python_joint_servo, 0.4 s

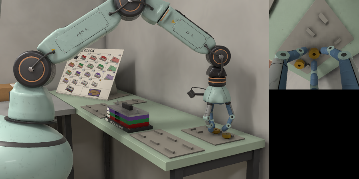R joints 47 43 77 9 53 -41, 388 -437 29, 0 0 -100, 98 -18 0, 38, tips 0 -27 147, 23 13 146, -23 14 146. Torso joints 206. Base. Camera -693 -953 374, 76 62 -17, 63 -78 -2
arm.servo_j([0.812, 0.753, 1.343, 0.158, 0.930, -0.723])
arm.gripper.move(0.038)
arm.move_thumb(0.000, -0.027, 0.147)
arm.move_index(0.023, 0.013, 0.146)
arm.move_middle(-0.023, 0.014, 0.146)
torso.move(0.206)
base.move(0.000, 0.000, 0.000)

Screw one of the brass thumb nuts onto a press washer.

arm.servo_j([0.809, 0.769, 1.345, 0.160, 0.910, -0.724])
arm.move_thumb(0.000, -0.027, 0.146)
arm.move_index(0.024, 0.014, 0.146)
arm.move_middle(-0.024, 0.014, 0.146)
